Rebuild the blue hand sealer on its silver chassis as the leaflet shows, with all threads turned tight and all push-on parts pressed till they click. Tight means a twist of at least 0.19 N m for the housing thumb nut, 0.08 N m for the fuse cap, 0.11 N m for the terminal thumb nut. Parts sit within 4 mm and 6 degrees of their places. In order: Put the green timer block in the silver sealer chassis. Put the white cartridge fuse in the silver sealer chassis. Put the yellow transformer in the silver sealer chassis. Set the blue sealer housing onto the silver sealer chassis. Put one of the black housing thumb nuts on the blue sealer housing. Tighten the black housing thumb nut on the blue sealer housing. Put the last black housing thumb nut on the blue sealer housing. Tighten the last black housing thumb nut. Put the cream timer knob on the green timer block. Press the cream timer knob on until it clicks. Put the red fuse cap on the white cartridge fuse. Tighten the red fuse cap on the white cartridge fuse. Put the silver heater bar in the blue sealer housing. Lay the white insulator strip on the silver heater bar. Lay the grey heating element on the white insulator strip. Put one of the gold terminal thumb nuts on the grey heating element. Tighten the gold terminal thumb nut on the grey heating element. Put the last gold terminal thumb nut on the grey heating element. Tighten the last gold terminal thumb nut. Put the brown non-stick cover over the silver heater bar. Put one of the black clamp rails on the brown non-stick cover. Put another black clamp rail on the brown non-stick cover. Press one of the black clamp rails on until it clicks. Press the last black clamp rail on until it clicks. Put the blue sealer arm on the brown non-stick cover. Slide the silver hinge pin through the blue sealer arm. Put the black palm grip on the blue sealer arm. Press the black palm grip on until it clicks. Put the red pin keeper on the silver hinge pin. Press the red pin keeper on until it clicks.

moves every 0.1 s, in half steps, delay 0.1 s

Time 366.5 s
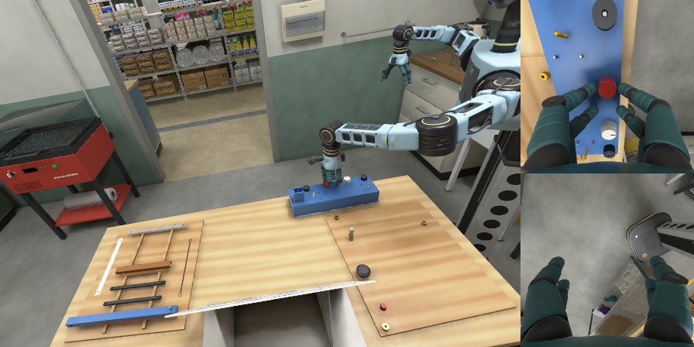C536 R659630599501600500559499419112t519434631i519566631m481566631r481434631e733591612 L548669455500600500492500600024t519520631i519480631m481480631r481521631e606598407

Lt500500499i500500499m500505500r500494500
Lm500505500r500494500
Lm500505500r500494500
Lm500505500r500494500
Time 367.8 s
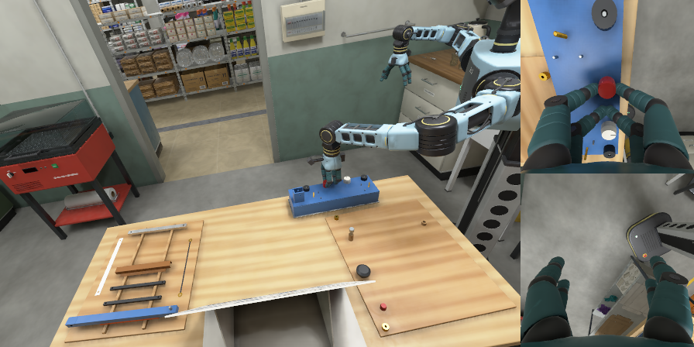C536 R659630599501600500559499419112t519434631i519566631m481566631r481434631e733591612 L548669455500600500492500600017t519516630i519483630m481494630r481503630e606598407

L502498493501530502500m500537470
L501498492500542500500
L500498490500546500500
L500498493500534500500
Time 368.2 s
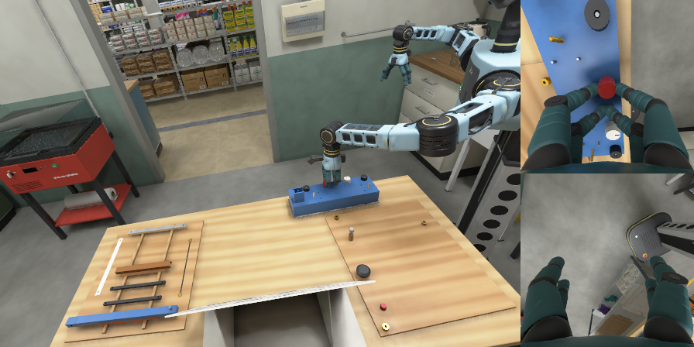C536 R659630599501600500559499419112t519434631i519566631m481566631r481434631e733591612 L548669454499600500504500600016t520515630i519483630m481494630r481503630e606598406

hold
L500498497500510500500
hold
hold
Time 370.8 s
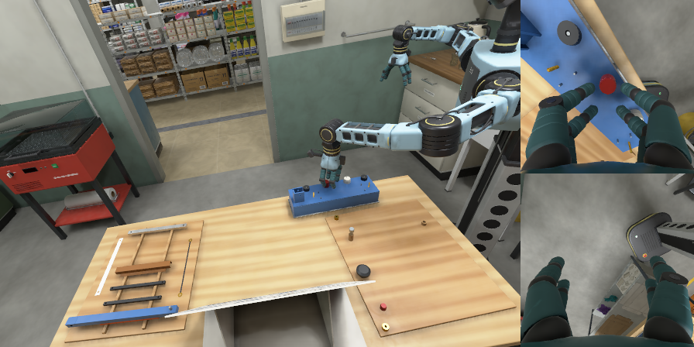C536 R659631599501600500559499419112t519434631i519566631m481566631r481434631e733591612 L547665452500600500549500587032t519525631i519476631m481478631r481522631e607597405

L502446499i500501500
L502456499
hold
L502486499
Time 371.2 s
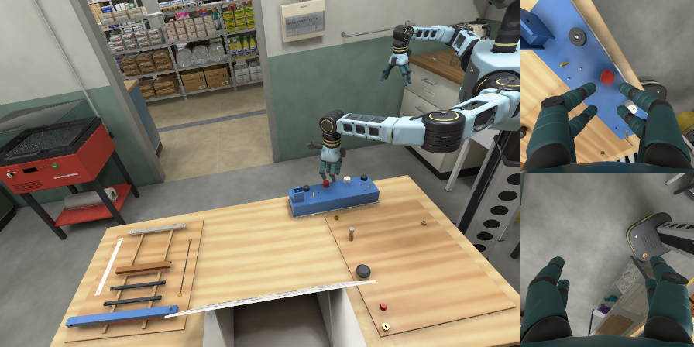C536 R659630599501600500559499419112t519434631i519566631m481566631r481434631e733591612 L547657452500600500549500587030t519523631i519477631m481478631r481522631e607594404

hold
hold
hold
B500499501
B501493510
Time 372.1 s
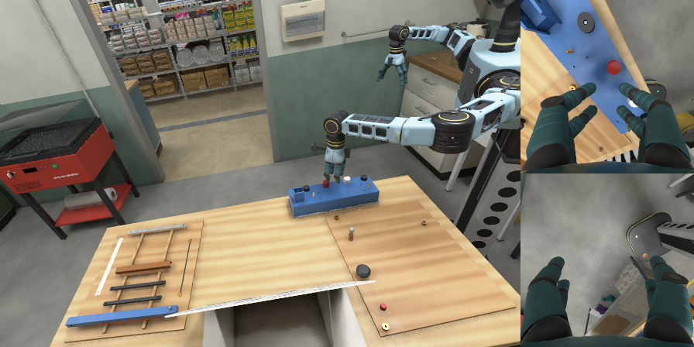C536 R653630601501600500564500423112t519434631i519566631m481566631r481434631e727591620 L551656447500600501543499590030t519523631i519477631m481478631r481522631e614594404

B507454567
B506457563
B505464553
B503475538
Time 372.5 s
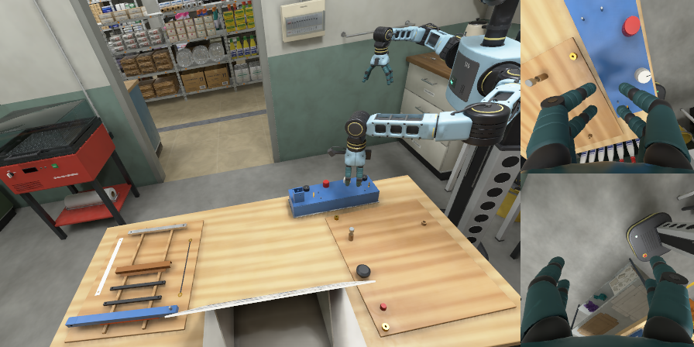C536 R638631609501600500577499436112t519434631i519566631m481566631r481434631e706591639 L566656438500600500525500597030t519523631i519477631m481478631r481522631e635594406

B502487519
B503494510
B507492514
B513485528
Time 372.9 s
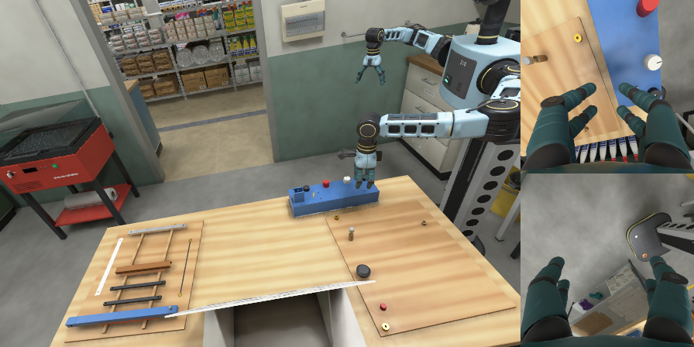C536 R631630610501600500581499442112t519434631i519566631m481566631r481434631e696591645 L571656434500600500518500598030t519523631i519477631m481478631r481522631e644594408

B520477541
B526471553
B532466563
B536462571
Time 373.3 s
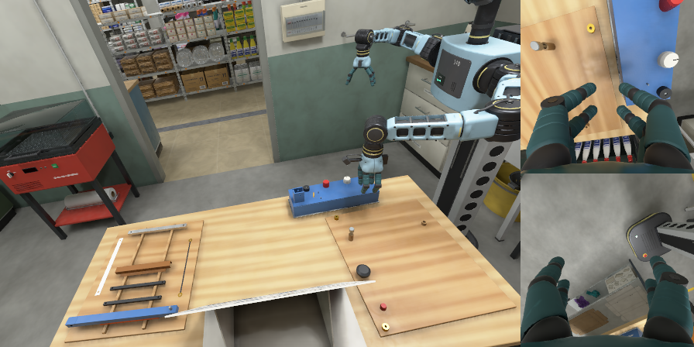C536 R614630609500600500587500451112t519434631i519566631m481566631r481434631e676591652 L574656428500600500507500600030t519523631i519477631m481478631r481522631e648594410

B539459577
B540458580
B541457581
B540458579
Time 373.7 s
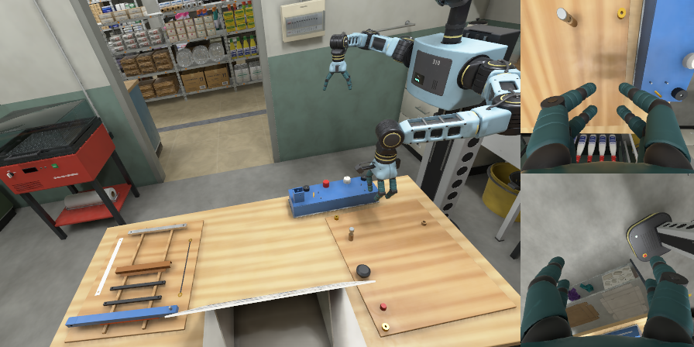C536 R582631603501600500596499471112t519434631i519566631m481566631r481434631e633591658 L581656418500600500486500599030t519523631i519477631m481478631r481522631e658594416

B538460576
B535463569
B531467561
B525473551
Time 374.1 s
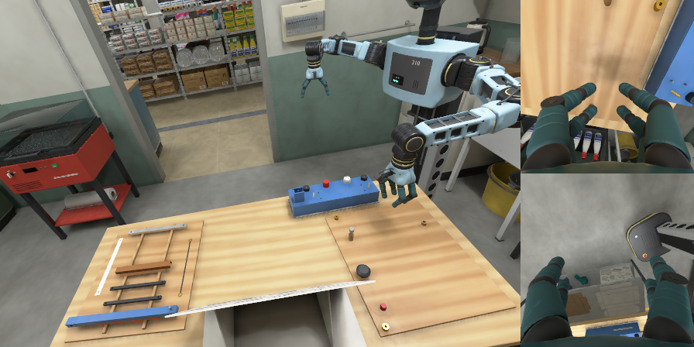C536 R551631591501600500600499492112t519434631i519566631m481566631r481434631e590591655 L591656410500600500465500594030t519523631i519477631m481478631r481522631e666594424

B519479539
B512486526
B506493513
B502496506
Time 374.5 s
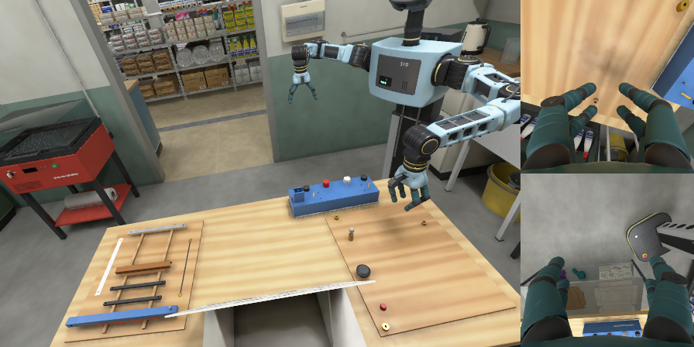C536 R536631581501600500600499504112t519434631i519566631m481566631r481434631e566591649 L596656406500600500454500589030t519523631i519477631m481478631r481522631e670594429

B503494508
B506488517
B509482526
B512476534
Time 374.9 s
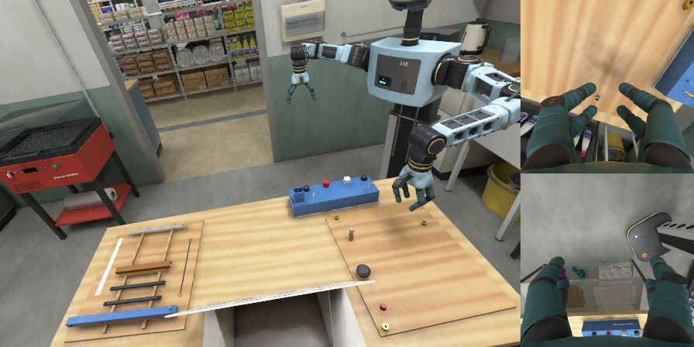C536 R534630578500600500600500507112t519434631i519566631m481566631r481434631e561591648 L600656405499600500451499587030t519523631i519477631m481478631r481522631e671594431

B515471542
B518466549
B520462556
B522458562
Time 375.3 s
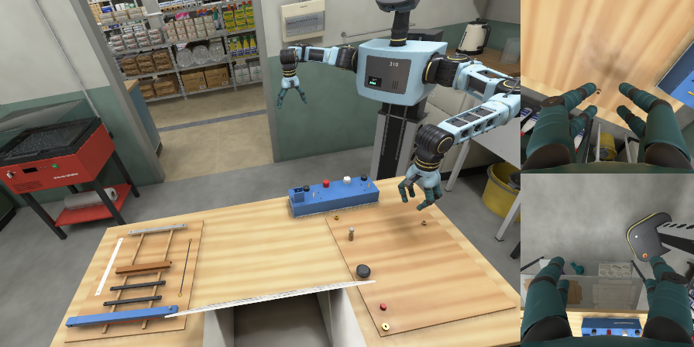C536 R520630570500600500598499518112t519434631i519566631m481566631r481434631e540591642 L605656406500600500442500581030t519523631i519477631m481478631r481522631e674594440

B525454568
B527450573
B529447577
B531445581
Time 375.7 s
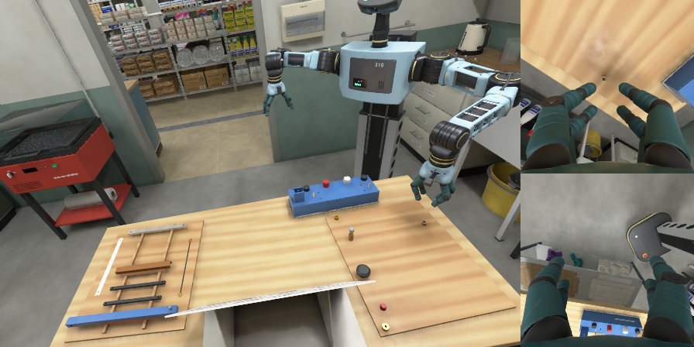C536 R501630554500600500593500537112t519434631i519566631m481566631r481434631e507591628 L616656409499600500427500569030t519523631i519477631m481478631r481522631e677594455

B532443584
B533442586
B534441587
B534441588
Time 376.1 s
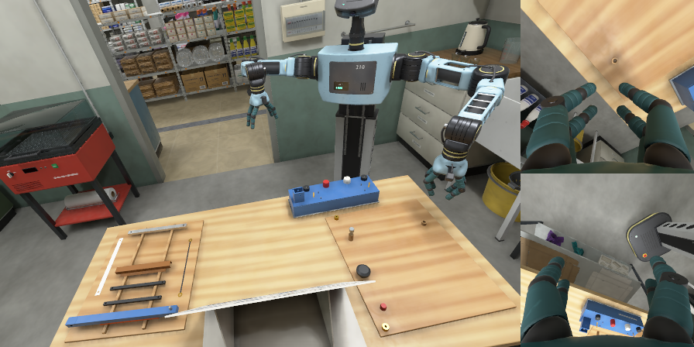C536 R482630528500600501582499558112t519434631i519566631m481566631r481434631e470591602 L628656415500600500413500549030t519523631i519477631m481478631r481522631e677594474

B534441588
B533442587
B532443585
B531444583
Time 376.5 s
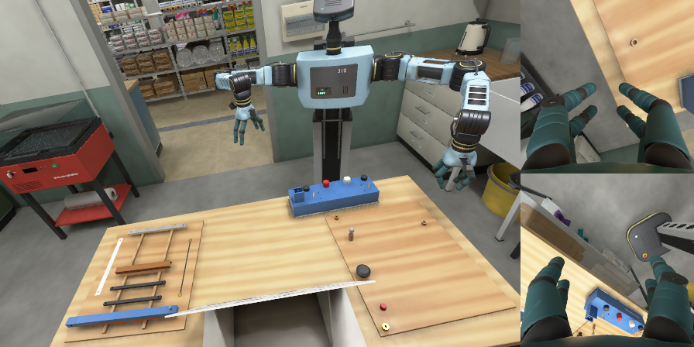C536 R470631497500600501565499576112t519434631i519566631m481566631r481434631e440591566 L639656423500600500403500526030t519523631i519477631m481478631r481522631e672594493

B530446579
B528449575
B526453570
B524456565
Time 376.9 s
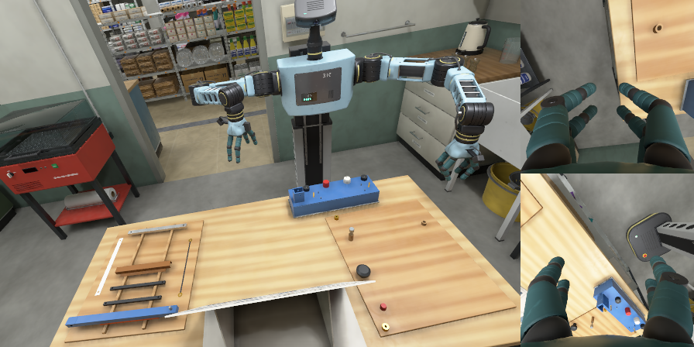C536 R465631467500600501546499589112t519434631i519566631m481566631r481434631e421591527 L647656434500600500400500504030t519523631i519477631m481478631r481522631e663594509

B522460559
B519464552
B516469545
B513474537
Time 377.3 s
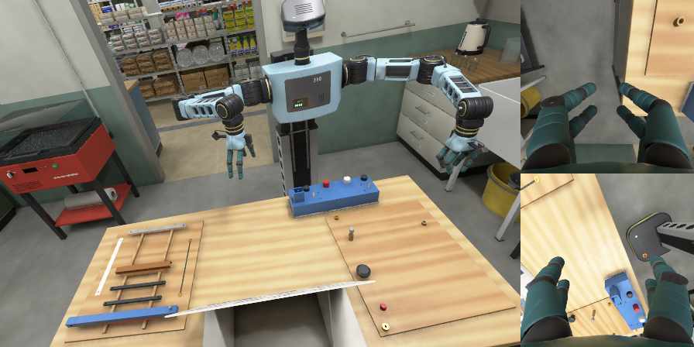C536 R467631444500600501530499595112t519434631i519566631m481566631r481434631e412591496 L652656443500600500401500486030t519523631i519477631m481478631r481522631e654594520

B510479530
B507485522
B505491513
hold
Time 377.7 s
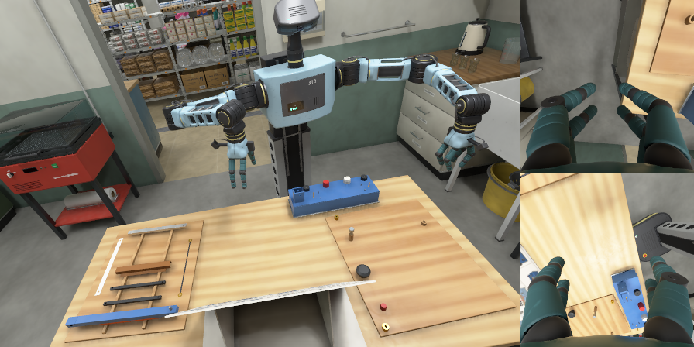C536 R469631432500600501521499598112t519434631i519566631m481566631r481434631e410591479 L653656448500600500403500477030t519523631i519477631m481478631r481522631e649594525

hold
hold
hold
hold
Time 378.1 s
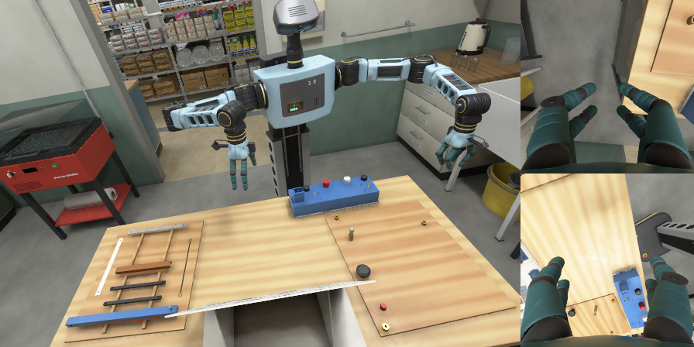C536 R469630431500600501520499598112t519434631i519566631m481566631r481434631e410591477 L654656448500600500403500477030t519523631i519477631m481478631r481522631e649594525

hold
R490504500t500507500i500493500m500493500r500507500 L496490505
R478508501500498500500t500512500i500488500m500488500r500512500 L494478512
R457518503t500511500i500489500m500489500r500511500 L488458521500502500500
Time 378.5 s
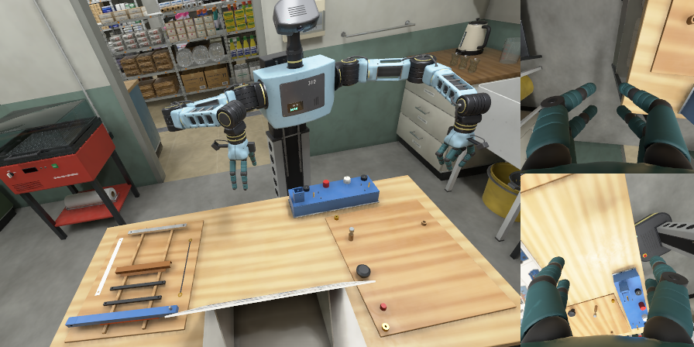C536 R469631431500600501520499598112t519436631i519564631m481564631r481436631e410591477 L654656448500600500403500477030t519523631i519477631m481478631r481522631e649594525

R436528501500496500500t500511499i500489499m500489499r500511499 L485438529500504500500
R412540499500494500500t500511500i500489500m500489500r500511500 L476416538500506500500
R390550498500492500500t500511500i500489500m500489500r500511500 L469400549500508500500
R376556498498490501500t500512500i500488500m500488500r500512500 L461396562500508500500
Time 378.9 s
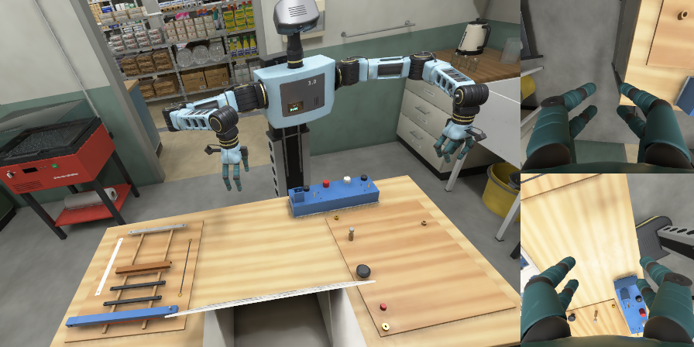C536 R461634431500600501518499598082t519451631i519550631m481550631r481450631e407594484 L652648452500600499402500478030t519523631i519477631m481478631r481522631e650592529

R366560498498490501500t500512500i500489500m500489500r500511500 L455402574501510502500
R363562498498490501500t500512500i500489500m500489500r500511500e487530572 L449422586503510500500
R360562498500490503500t500512500i500488500m500488500r500512500 L444444595503512500500
R360564498500490503500t500512500i500488500m500488500r500512500 L440472600503514500500
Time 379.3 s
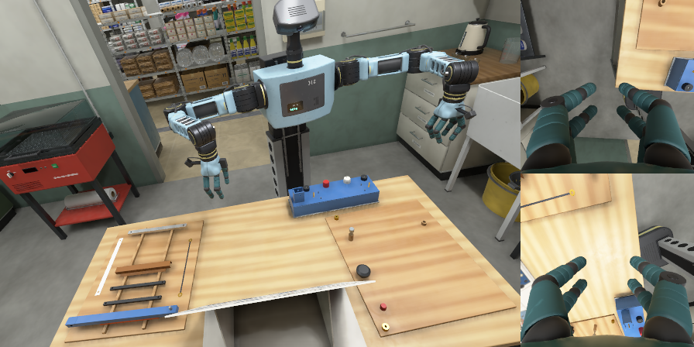C536 R441643430501600501513499599055t519466631i519537631m481537631r481463631e404598496 L645633462500600499401500483030t519523631i519477631m481478631r481522631e651589538

R360564498500488503500t500511500i500488500m500488500r500512500 L439494601503514500500
R360564498498488501500t500506500i500493500m500493500r500507500 L443508593504514502500
R362562496498490501500t500503500i500494500m500494500r500506500e498504521 L452512579504510502500
R364562495497490502500t500503499i500495499m500495499r500505499e500508510 L463512561502508503500
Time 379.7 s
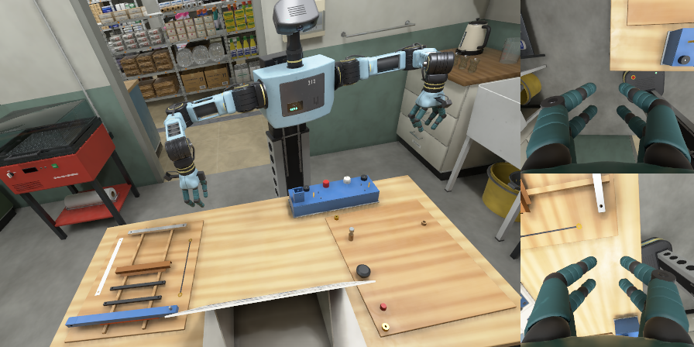C536 R420653429501600501507499600029t519479631i519524631m481524631r481476631e403600503 L636630477501600499400501490030t519523631i519477631m481478631r481522631e652590550

R366560496498490504500t500510497i500486496m500486496r500514496 L474510542
R372558496498490504500t500501500i500498500m500498500r500502500 L486506525501504502500
R376556498500490503500t500497501
R383552498498492501500
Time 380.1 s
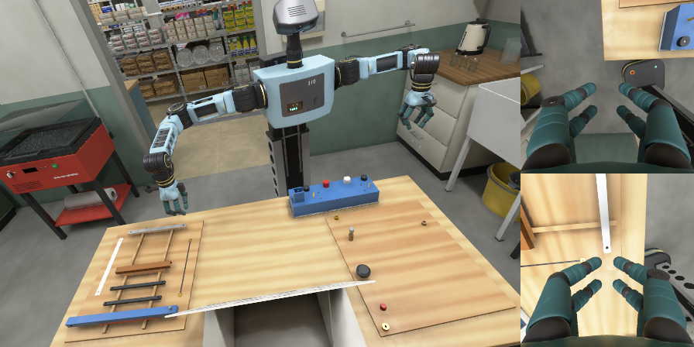C536 R399663428501600501502499600013t519486630i519515630m481515630r481485630e403601503 L631631484500600499400500494030t519523631i519477631m481478631r481522631e651592557

R390548498497492502500
R405542497497494502500
R420534497498494504500
R440526497
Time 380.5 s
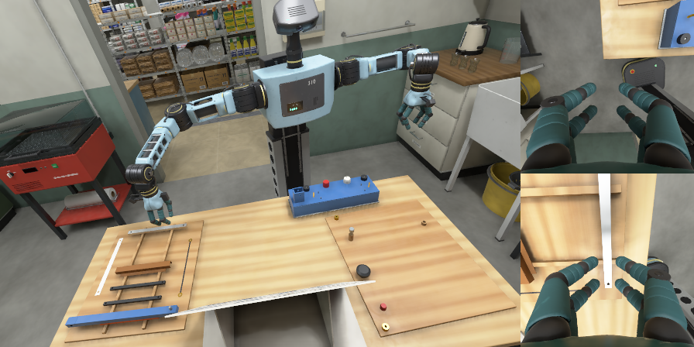C536 R382671427502600501497499600023t519480631i519519631m481519631r481481631e403600498 L631631485500600500400500494030t519523631i519477631m481478631r481522631e651592557

R457516500
R474508499498498501500
hold
hold
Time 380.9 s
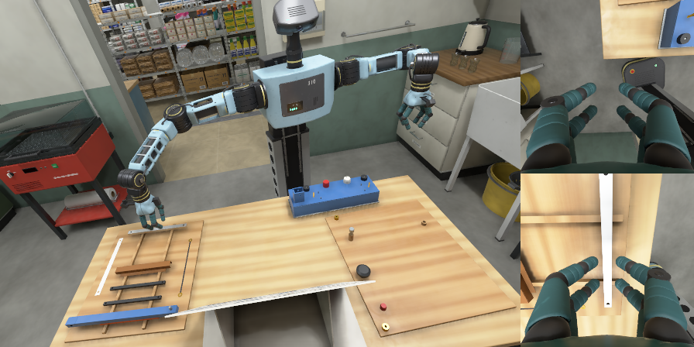C536 R374675427501600501496499600023t519480631i519519631m481519631r481481631e404599493 L631631485500600500400500494030t519523631i519477631m481478631r481522631e651592557

hold
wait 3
R504498502
hold
hold
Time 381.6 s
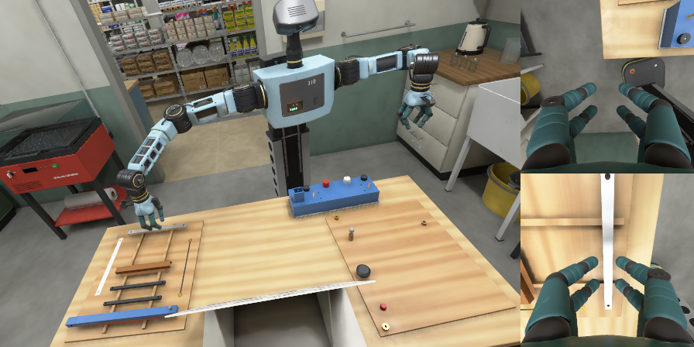C536 R373675427501600500495500600023t519480631i519519631m481519631r481481631e404599493 L631631485500600500400500494030t519523631i519477631m481478631r481522631e651592557

hold
hold
R498502501
R495506504498500501500
R491516504
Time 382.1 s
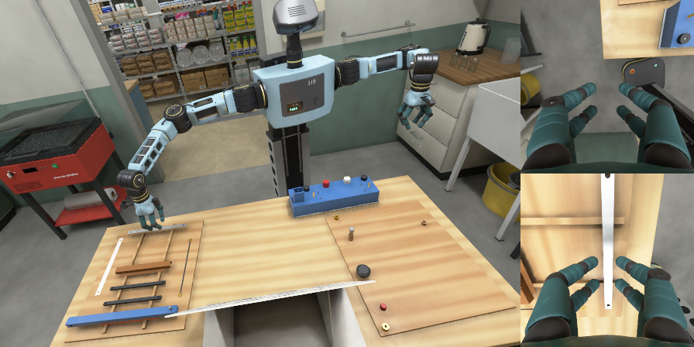C536 R373675427501600500495500600023t519480631i519519631m481519631r481481631e404599493 L631631485500600500400500494030t519523631i519477631m481478631r481522631e651592557

R488524504
R490528503
R494530502
R497524502
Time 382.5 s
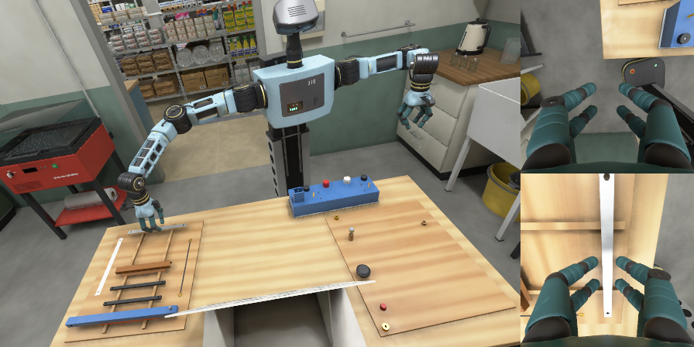C536 R372679427500600500495500600023t519480631i519519631m481519631r481481631e405599491 L631631485500600500400500494030t519523631i519477631m481478631r481522631e651592557

R500516503
R500508503
hold
hold
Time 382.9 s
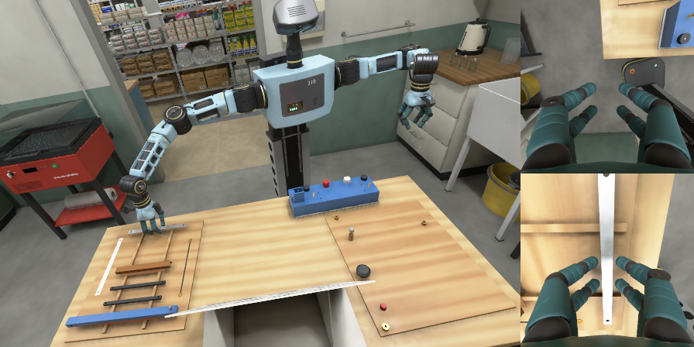C536 R371682427500600500495500600023t519480631i519519631m481519631r481481631e405599490 L631631485500600500400500494030t519523631i519477631m481478631r481522631e651592557

hold
Rt500505500i500495500m500495500r500505500
hold
Rt500505500i500495500m500494500r500506500
Rt500505500i500494500m500494500r500506500
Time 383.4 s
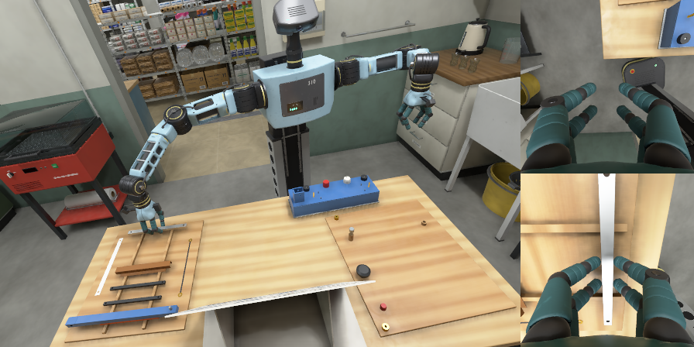C536 R371682427500600500495500600015t519484631i519516631m481516631r481484631e405599490 L631631485500600500400500494030t519523631i519477631m481478631r481522631e651592557

Rt500501499i500498499m500498499r500502499
Rt500508496i500487494m500487494r500513494
Rt500516492i500476487m500476487r500524487
Rt500521490i500469482m500469482r500531482
Ri500470483
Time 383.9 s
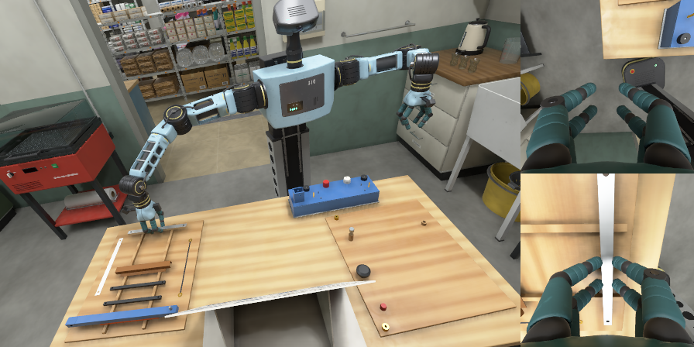C536 R371682427500600500495500600010t519487630i519513631m481513631r481487631e405599490 L630631485500600500400500494030t519523631i519477631m481478631r481522631e651592557

Rt500519491
R502494503r500529483
R502486503
R501474502
R501460502
R504442502
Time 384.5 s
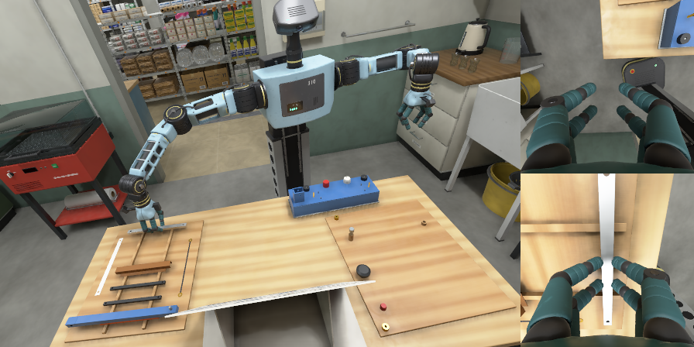C536 R371681427500600500495500600010t519487630i519513631m481513631r481487631e405599491 L631631485500600500400500494030t519523631i519477631m481478631r481522631e651592557

R508420504
R514400505
R518386504
R530384503e496504528
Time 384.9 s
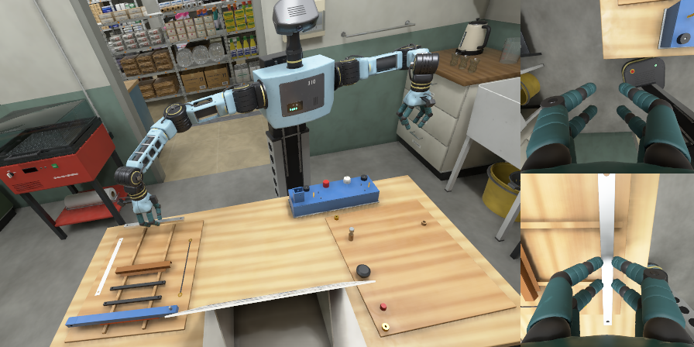C536 R372670427500600500495500600010t519487630i519513631m481513631r481487631e404598495 L630631485500600500400500494030t519523631i519477631m481478631r481522631e651592557

R541392504501500502500e496506525
R546414505e497506520
R546436505e498502514
R542460506e498498511
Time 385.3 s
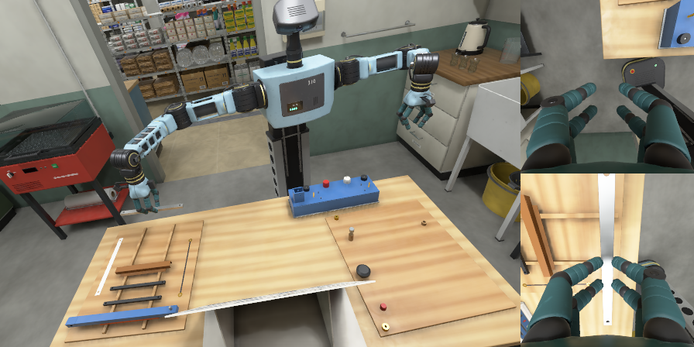C536 R377654427499600499495501600010t519487630i519513631m481513631r481487631e403599500 L631631485500600500400500494030t519523631i519477631m481478631r481522631e651591557

R536480505
R525492504
hold
hold
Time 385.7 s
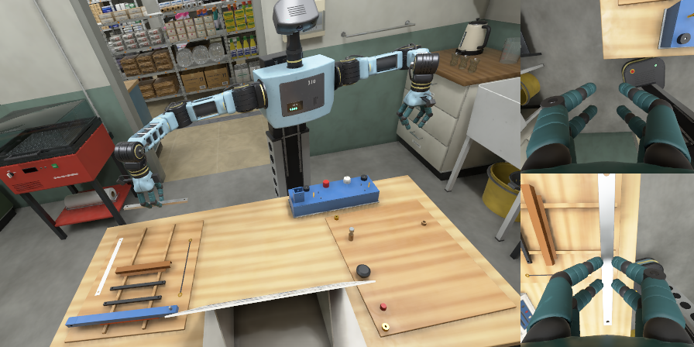C536 R383649428499600500495500600010t519487630i519513631m481513631r481487631e403599502 L631631485500600500400500494030t519523631i519477631m481478631r481522631e651591557

hold
hold
B500500501
B500498507
B500495519
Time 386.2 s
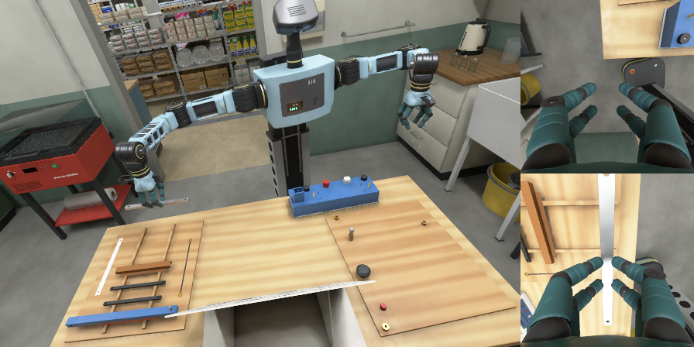C536 R384649427499600500495500600010t519487630i519513631m481513631r481487631e403599502 L631631485500600500400500494030t519523631i519477631m481478631r481522631e651591557

B499492534
B499489548
B499485560
B500483568
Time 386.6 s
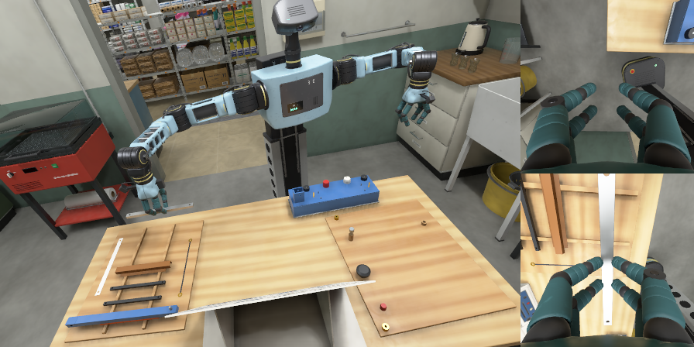C536 R392649415499600500486500599010t519487630i519513631m481513631r481487631e404599491 L633632494500600500401500486030t519523631i519477631m481478631r481522631e646591568

B500482575
B500481578
B499481579
B499481576
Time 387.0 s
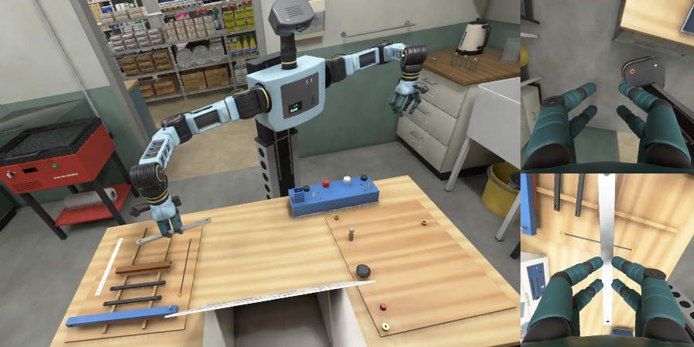C536 R414649389499600500466500594010t519487630i519513631m481513631r481487631e411599465 L634631515500600500406500466030t519523631i519477631m481478631r481522631e632591590

B500483571
B500485563
B500487552
B499490540
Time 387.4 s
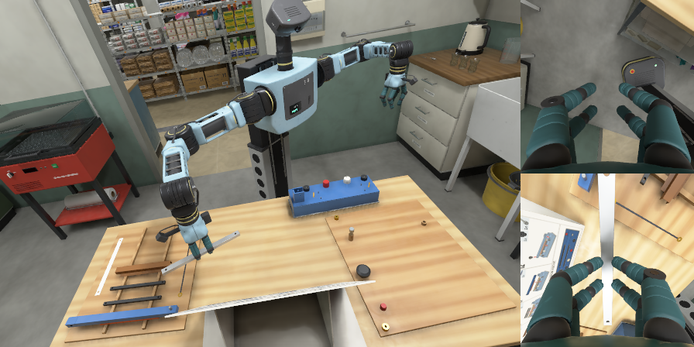C536 R441649368499600500448500585010t519487630i519513631m481513631r481487631e423599442 L630631536500600500415500447030t519523631i519477631m481478631r481522631e614591610

B499494526
hold
hold
hold
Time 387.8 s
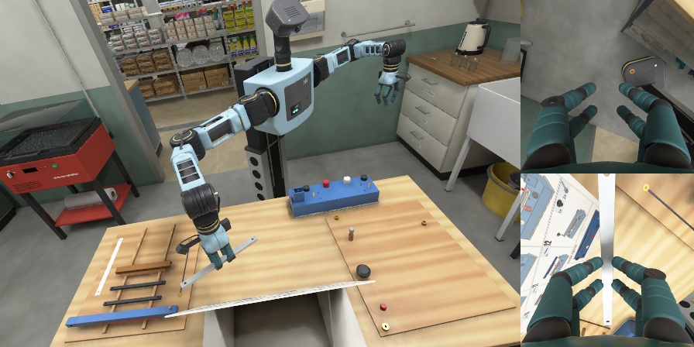C536 R453649361499600500441500581010t519487630i519513631m481513631r481487631e428599433 L628631545500600500420500440030t519523631i519477631m481478631r481522631e605591616

hold
hold
hold
hold
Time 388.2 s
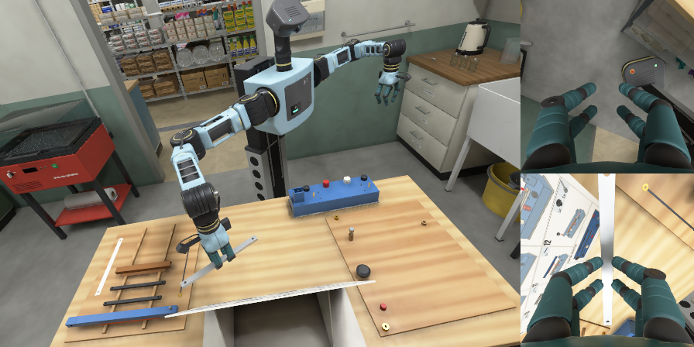C536 R453649361499600500441500581010t519487630i519513631m481513631r481487631e428599434 L628631544500600500420500441030t519523631i519477631m481478631r481522631e605591616

hold
R504492505500498500500
R507484510500494500500
R520478520500484500500
